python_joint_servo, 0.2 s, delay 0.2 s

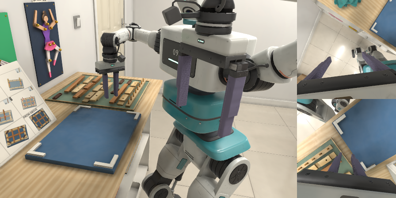R joints 99 90 -97 140 -89 91 -49, 278 -335 91, 0 0 -100, 99 15 0, 39. L joints 6 127 23 118 136 -94 36, 300 322 313, 0 0 -100, 0 -100 0, 128. Torso joints 318. Base. Camera 602 649 537, -43 -80 -41, -89 46 3
right.servo_j([1.727, 1.579, -1.692, 2.446, -1.547, 1.590, -0.854])
right.gripper.move(0.039)
left.servo_j([0.096, 2.209, 0.402, 2.058, 2.367, -1.645, 0.625])
left.gripper.move(0.128)
torso.move(0.318)
base.move(0.000, 0.000, 0.000)

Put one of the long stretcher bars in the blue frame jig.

right.servo_j([1.795, 1.898, -1.731, 2.458, -1.580, 1.660, -0.860])
left.servo_j([0.097, 2.209, 0.401, 2.061, 2.365, -1.644, 0.626])
